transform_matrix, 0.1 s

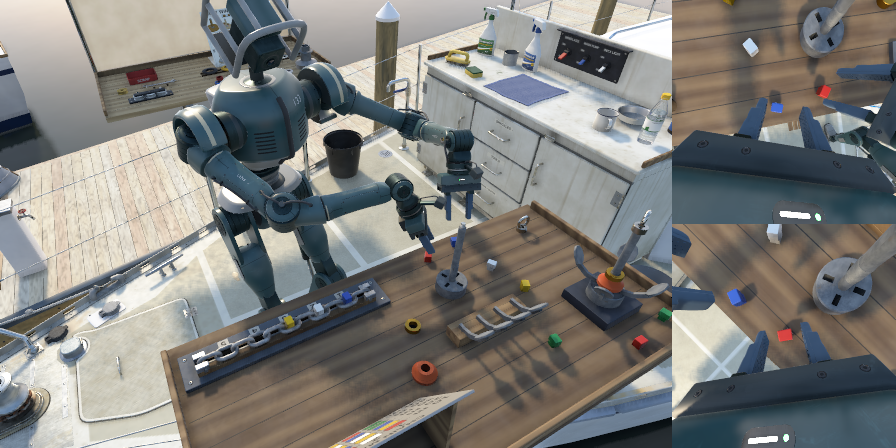R 554 160 72, 36 30 -88, 66 -75 2, 46. L 566 265 119, 33 -25 -91, -61 -79 0, 46. Base. Camera 1070 -621 913, -58 50 -64, 67 74 -3
right matrix: 0.658 0.660 0.361 0.554 0.590 -0.751 0.297 0.160 0.467 0.018 -0.884 0.072; gripper: 0.046
left matrix: 0.724 -0.608 0.325 0.566 -0.554 -0.794 -0.249 0.265 0.410 0.000 -0.912 0.119; gripper: 0.046
base: 0.000 0.000 0.000

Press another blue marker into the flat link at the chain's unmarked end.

right matrix: 0.658 0.661 0.361 0.555 0.590 -0.750 0.297 0.160 0.467 0.017 -0.884 0.071
